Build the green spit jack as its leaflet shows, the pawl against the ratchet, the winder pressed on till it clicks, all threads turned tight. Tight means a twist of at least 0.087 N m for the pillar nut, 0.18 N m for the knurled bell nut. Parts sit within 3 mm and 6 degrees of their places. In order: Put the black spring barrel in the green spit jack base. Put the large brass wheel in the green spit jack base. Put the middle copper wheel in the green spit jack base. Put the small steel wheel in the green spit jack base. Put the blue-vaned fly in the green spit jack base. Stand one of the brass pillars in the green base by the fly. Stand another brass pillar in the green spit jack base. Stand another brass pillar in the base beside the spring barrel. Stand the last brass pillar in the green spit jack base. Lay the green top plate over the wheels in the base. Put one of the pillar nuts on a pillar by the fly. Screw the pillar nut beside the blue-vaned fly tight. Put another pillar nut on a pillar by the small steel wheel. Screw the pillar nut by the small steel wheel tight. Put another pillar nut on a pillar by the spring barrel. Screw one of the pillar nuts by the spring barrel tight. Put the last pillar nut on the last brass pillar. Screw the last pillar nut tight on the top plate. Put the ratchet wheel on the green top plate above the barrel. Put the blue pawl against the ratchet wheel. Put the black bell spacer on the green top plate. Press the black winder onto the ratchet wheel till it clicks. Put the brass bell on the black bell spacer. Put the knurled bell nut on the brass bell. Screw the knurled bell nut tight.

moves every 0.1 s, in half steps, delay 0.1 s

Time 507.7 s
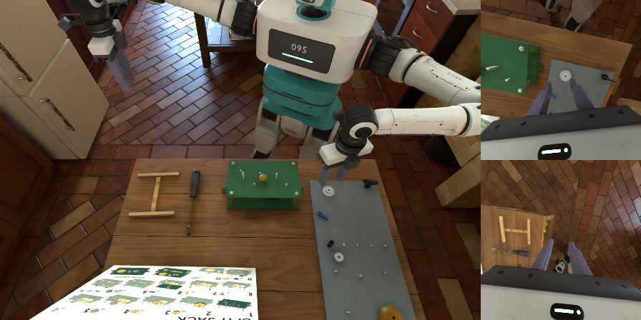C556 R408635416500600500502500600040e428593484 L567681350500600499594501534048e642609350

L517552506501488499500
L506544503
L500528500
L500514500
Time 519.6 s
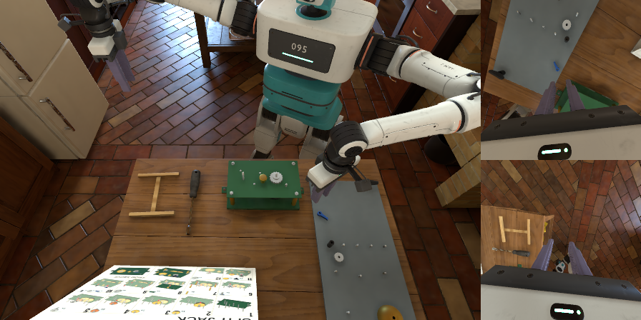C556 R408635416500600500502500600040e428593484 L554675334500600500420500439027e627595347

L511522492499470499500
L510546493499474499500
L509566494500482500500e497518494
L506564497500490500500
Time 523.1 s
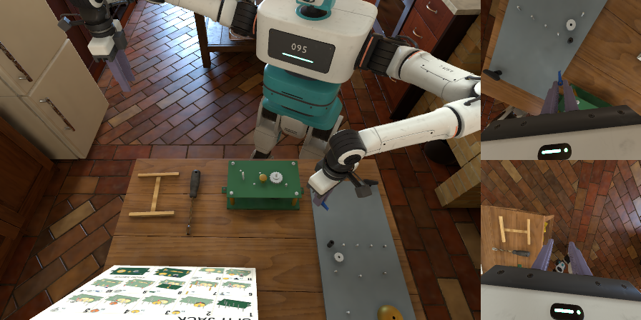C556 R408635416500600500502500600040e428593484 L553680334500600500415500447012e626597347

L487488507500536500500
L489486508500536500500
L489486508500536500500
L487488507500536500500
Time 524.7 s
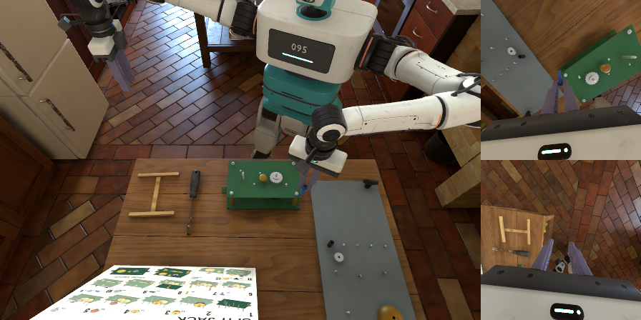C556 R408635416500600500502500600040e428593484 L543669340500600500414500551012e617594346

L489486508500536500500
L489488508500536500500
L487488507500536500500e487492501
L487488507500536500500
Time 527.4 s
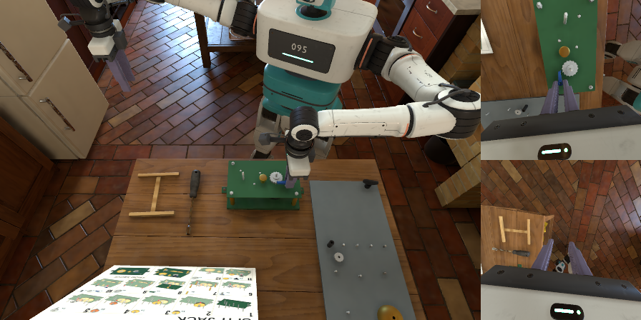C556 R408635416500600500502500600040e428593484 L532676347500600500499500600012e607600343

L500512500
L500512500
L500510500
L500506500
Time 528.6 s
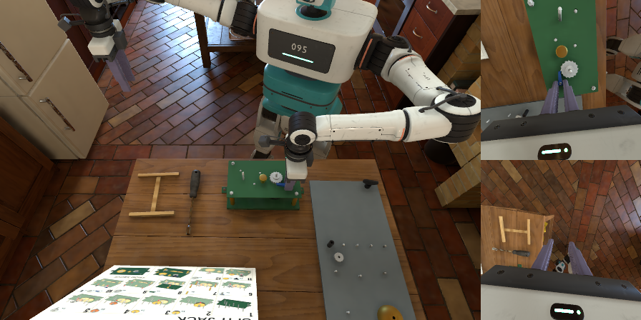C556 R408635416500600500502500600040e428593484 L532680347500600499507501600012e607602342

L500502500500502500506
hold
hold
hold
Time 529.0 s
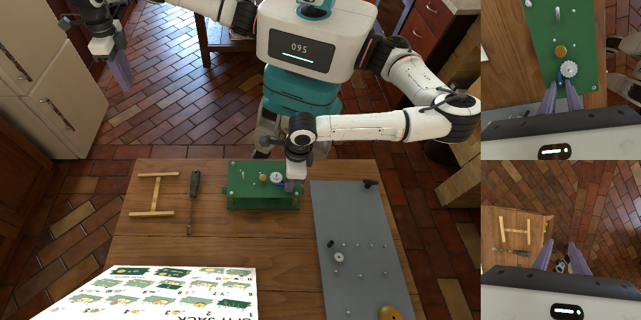C556 R408635416500600500502500600040e428593484 L532681347500600499508501600019e607602342

hold
L500496500
L500486500
L501472499
L504448496
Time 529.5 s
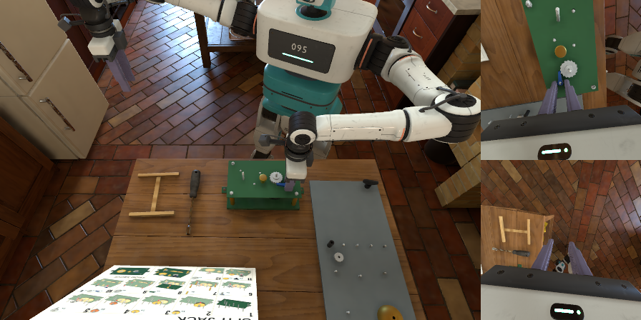C556 R408635416500600500502500600040e428593484 L532679347500600499508501600018e607601343

L507430487500502500500
L526436464501508499500
L545458437501514499508
L555494422500518500500e551506504
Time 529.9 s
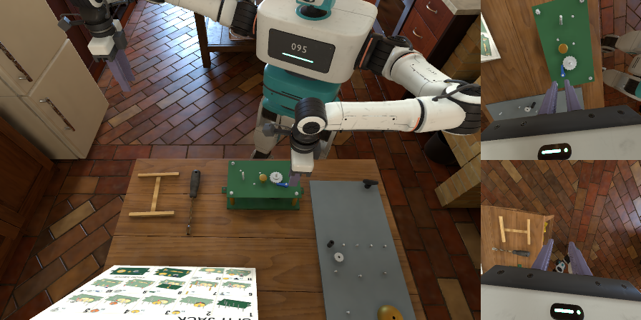C556 R408635416500600500502500600040e428593484 L536665341500600500512500599018e613597344

L559524417500520500500
L559538415500520500500
L559542415500520500500
L556540420499518499500
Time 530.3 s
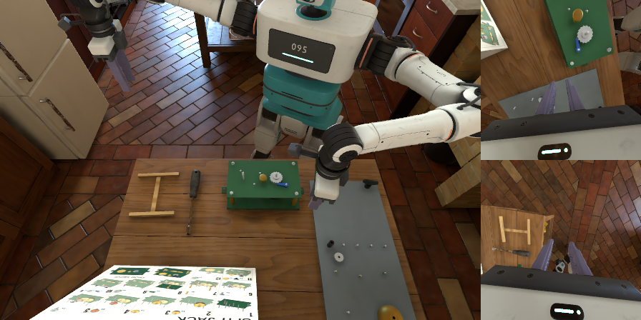C556 R408635416500600500502500600040e428593484 L550670322500600501527500596026e623603344

L551538429499516499500
L539538443497514500500
L530540457497510500500
L517542475500506500500
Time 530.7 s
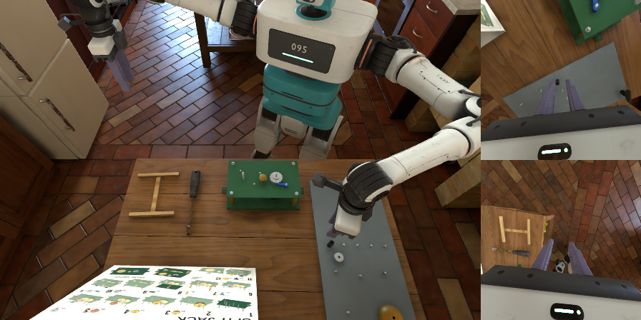C556 R408635416500600500502500600040e428593484 L560679308500600500538500592026e626608344

L507542490
L503530497
L501516499
hold
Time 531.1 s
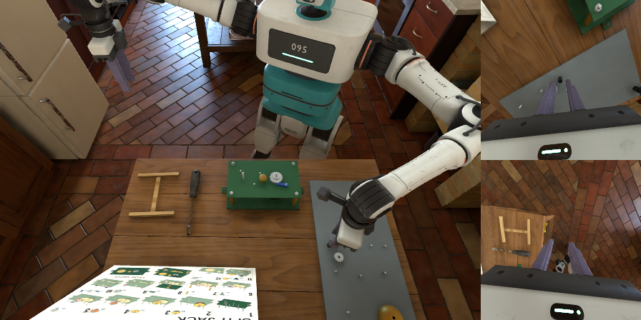C556 R408635416500600500502500600040e428593484 L562686306500600501540499592026e626611344

L499502501
hold
hold
L500500500
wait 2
L500510500e497494500
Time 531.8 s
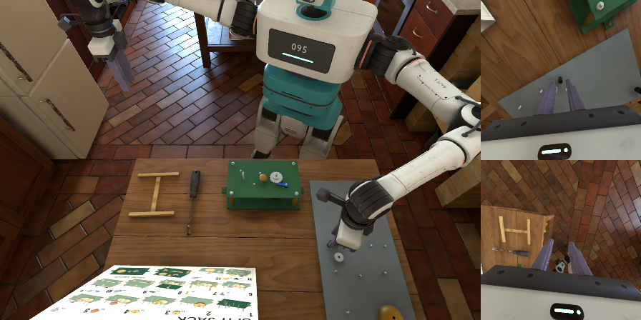C556 R408635416500600500502500600040e428593484 L561687306500600500540500592026e626611344

L499520499500502500500e496502499
L499530499e494510497
L499538499
L499534499
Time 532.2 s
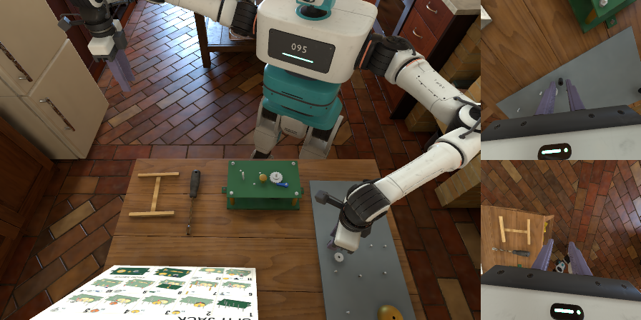C556 R408635416500600500502500600040e428593484 L561693306500600500541500591026e625612343

L500526500
hold
hold
L499500501499500499473
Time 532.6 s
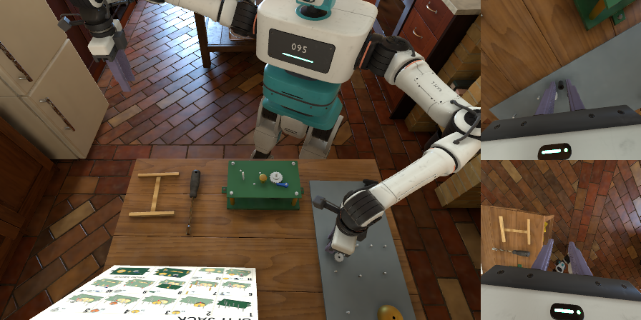C556 R408635416500600500502500600040e428593484 L561697305500600500541500591026e624614343

hold
hold
hold
hold
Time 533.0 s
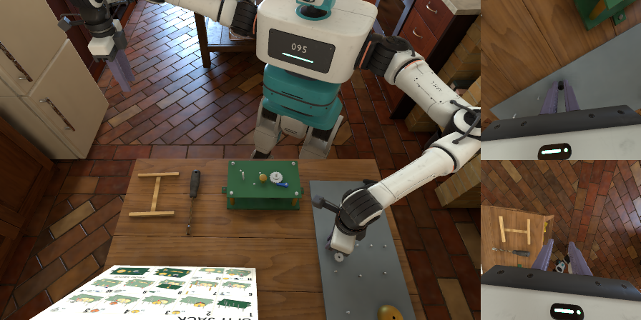C556 R408635416500600500502500600040e428593484 L561697306501600500541500591012e624614343

hold
L500498500
L500490500
L500480500
L499468501
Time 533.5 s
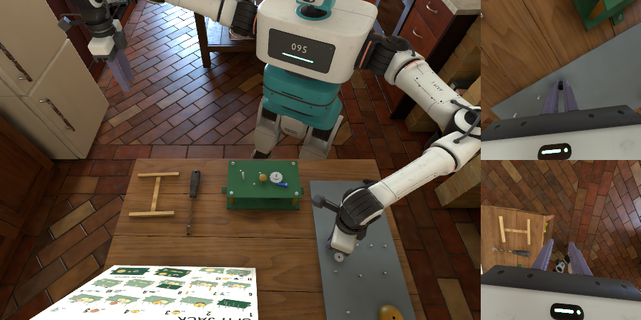C556 R408635416500600500502500600040e428593484 L561695306501600500541500591012e624613343

L493460504
L481458515
L466458525
L449462539
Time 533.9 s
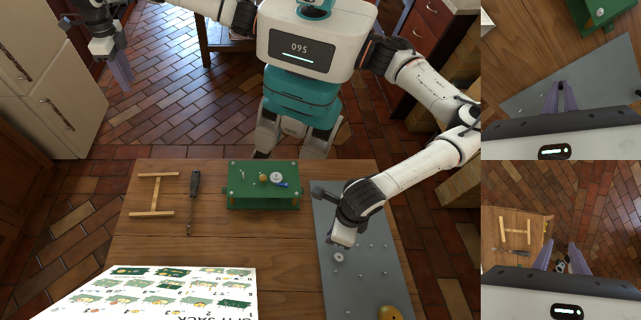C556 R408635416500600500502500600040e428593484 L557686309500600500541500591012e623609343

L436466549
L426466556
L421464560501500501500e445472498
L418462562e439470501
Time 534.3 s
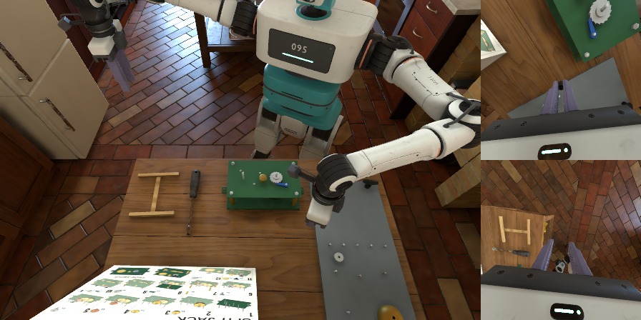C556 R408635416500600500502500600040e428593484 L541678321500600500540500591012e613604342

L417460561e435478502
L417462561
L418462562
L417462561
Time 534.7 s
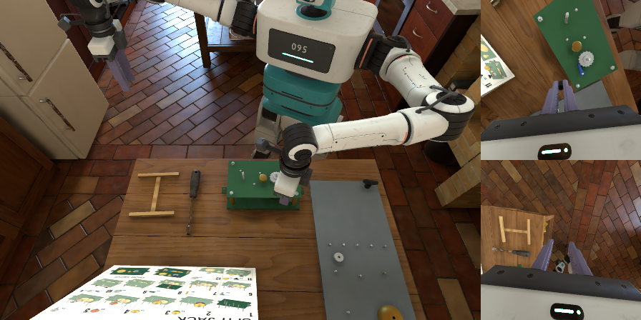C556 R408635416500600500502500600040e428593484 L523669334500600500540500591012e597600343

L417462561
L420464561
L424466557
L436476549
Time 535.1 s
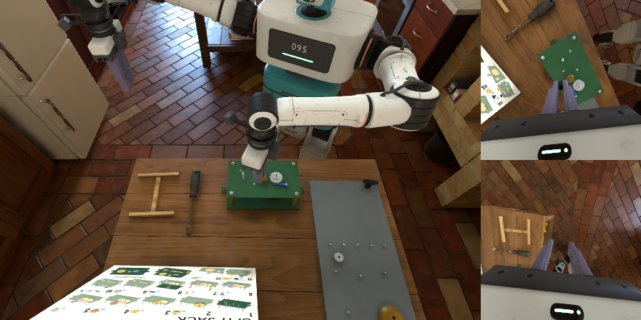C556 R408635416500600500502500600040e428593484 L505661348501600500540500591012e580596349

L450492537
L469516522
L484532510
L494528503
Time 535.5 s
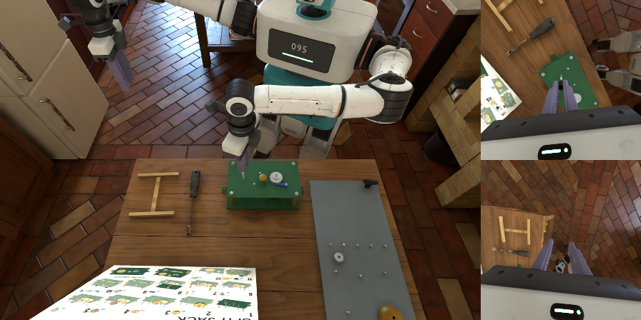C556 R408635416500600500502500600040e428593484 L497663353500600500540500591012e572597351

L500516500
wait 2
L500500500
L500502500
hold
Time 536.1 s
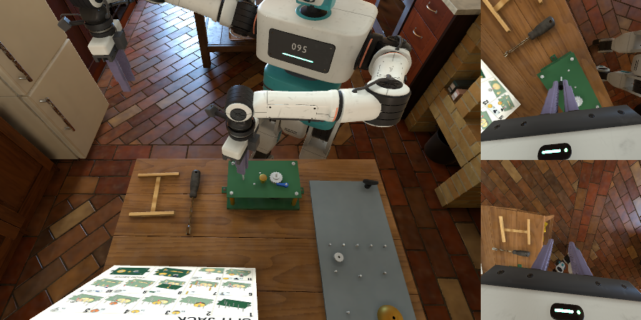C556 R408635416500600500502500600040e428593484 L497666353500600500540500591012e572598351

hold
hold
L500502500
L501506501
L501508501
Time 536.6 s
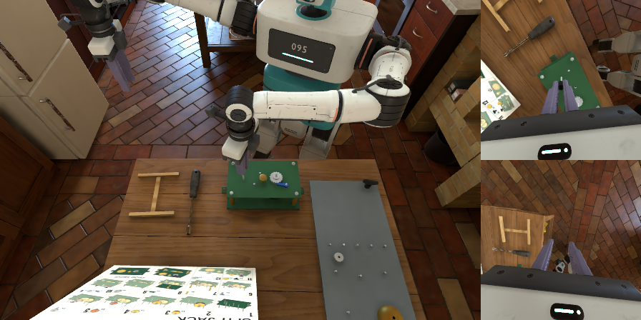C556 R408635416500600500502500600040e428593484 L497666353500600500540500591012e572599351

L500510500
L500510500e499496501
L499510501
L500506500
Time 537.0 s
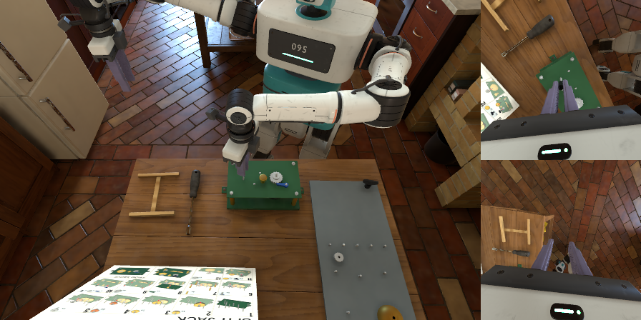C556 R408635416500600500502500600040e428593484 L497669353500600500540500591012e572598351

L500504500
hold
hold
hold
L500510500
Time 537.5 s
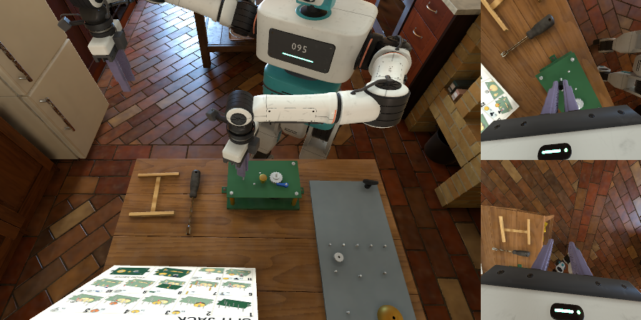C556 R408635416500600500502500600040e428593484 L497669353500600500540500591012e572599351

L500522500
L500534500
L500538500
L501530499
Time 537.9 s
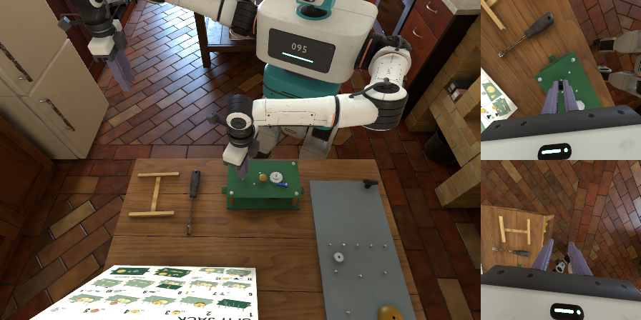C556 R408635416500600500502500600040e428593484 L497675354500600500540500591012e572602350

L501518499500498500510
L499506499500498500509
L499502499
hold
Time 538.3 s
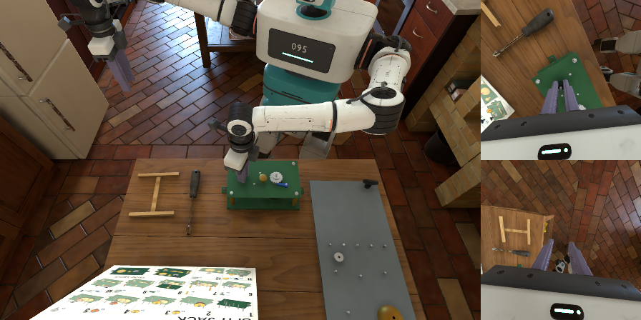C556 R408635416500600500502500600040e428593484 L497678353500600500540500592022e572603350

L500498500
L500486500
L500472500
L500448500
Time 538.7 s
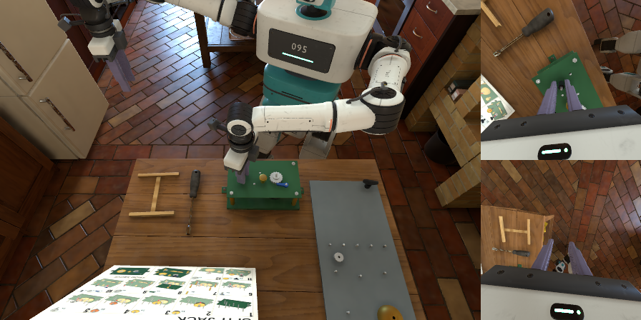C556 R408635416500600500502500600040e428593484 L497676353500600500540500592021e572602350

L506426500
L524416502
L547420502499498499500
L575448500499496499500
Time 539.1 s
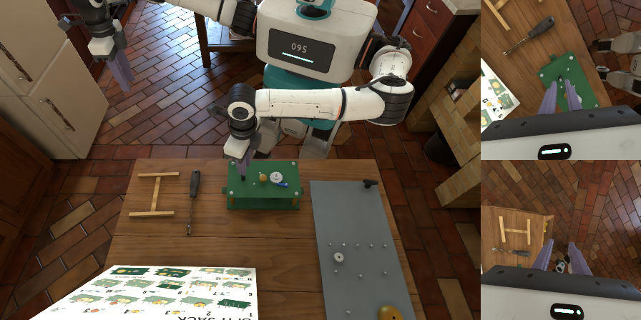C556 R408635416500600500502500600040e428593484 L501660354500600500539500592021e578593350

L598482500501494499500
L607506502501494499500
L607518502500494497500
L607522502500494497500e601504492
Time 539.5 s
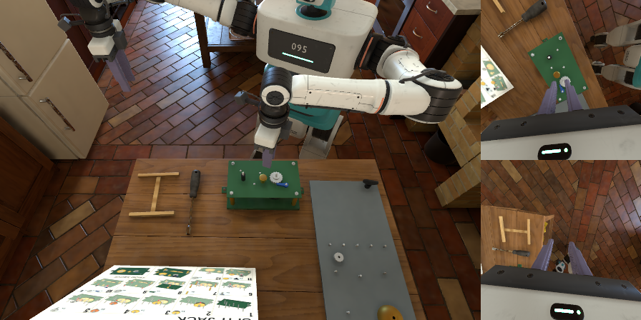C556 R408635416500600500502500600040e428593484 L522657354500600499536501593021e599592345

L610524502500494497500
L610524502501494496500
L609522500501494496500
L610524502501494496500
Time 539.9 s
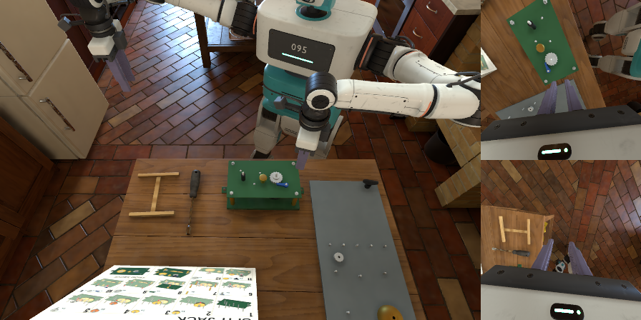C556 R408635416500600500502500600040e428593484 L546661354501600499531501595021e623595346

L609524503500494497500
L609524503500494497500e604530535
L610522502e604532547
L609522500500496497500
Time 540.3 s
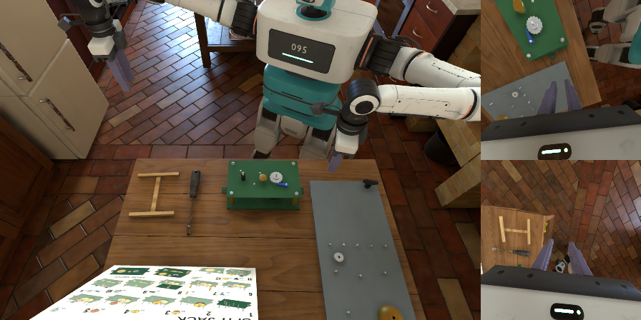C556 R408635416500600500502500600040e428593484 L570666355502600499527501596021e647603354

L607522502500494497500
L600522503501494496500
L591524501501494496500
L572534500500496497500
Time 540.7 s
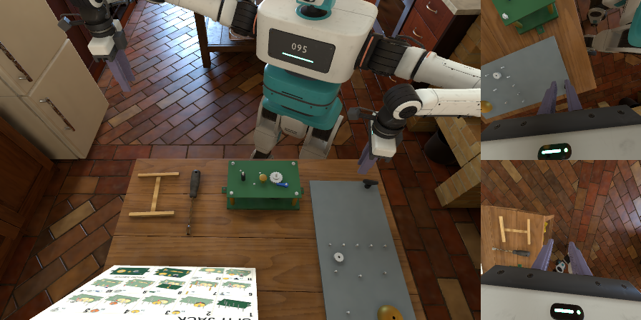C556 R408635416500600500502500600040e428593484 L593671355503600499523500597021e666614370

L555546499
L533550499500498497500
L513546499
L503530500
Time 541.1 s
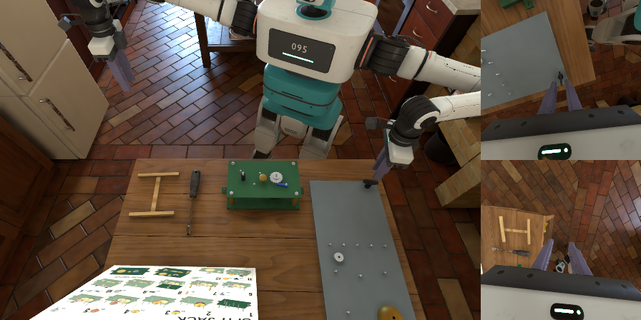C556 R408635416500600500502500600040e428593484 L603681355504600499521500598021e672619378

L500514500
L500506500
hold
hold
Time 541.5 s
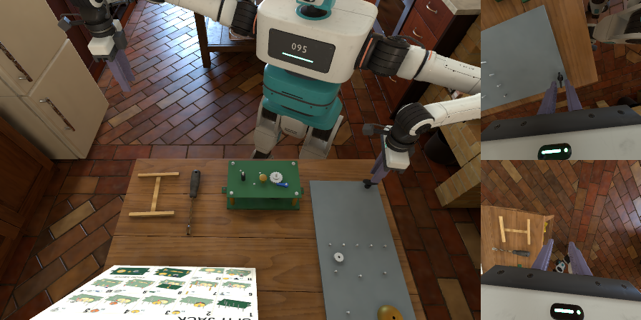C556 R408635416500600500502500600040e428593484 L603684355504600499521500598021e672619378

L500500500
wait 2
L500510500
L500522500
L501532499
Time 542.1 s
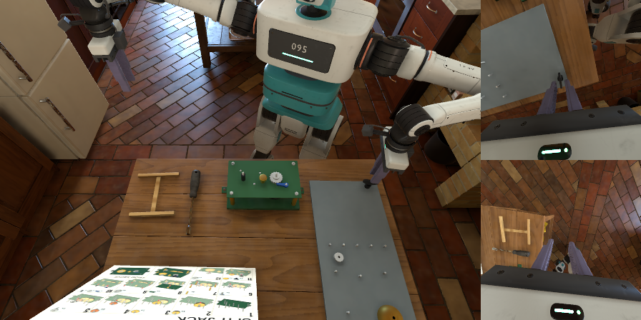C556 R408635416500600500502500600040e428593484 L603687355504600499521500598021e672619378

L501538499
L500536500
L500526500
L500512500
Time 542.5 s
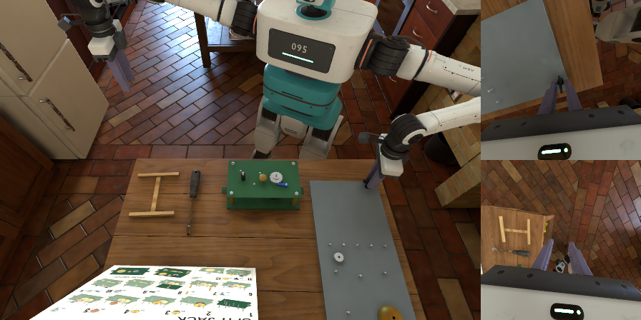C556 R408635416500600500502500600040e428593484 L603694355504600499521500598021e672619378

hold
hold
L500500500500500500479
hold
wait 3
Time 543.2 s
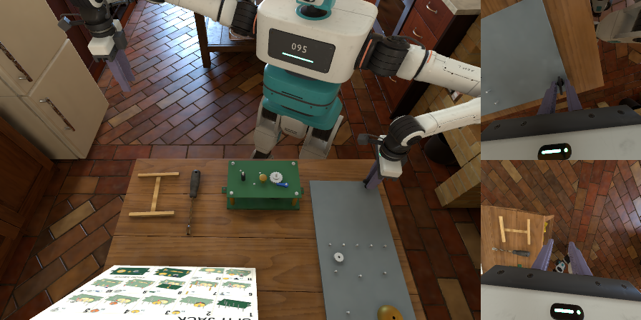C556 R408635416500600500502500600040e428593484 L603695355504600499521500598006e672619378

hold
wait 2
L499494499
L494484500
L483478500500498500500
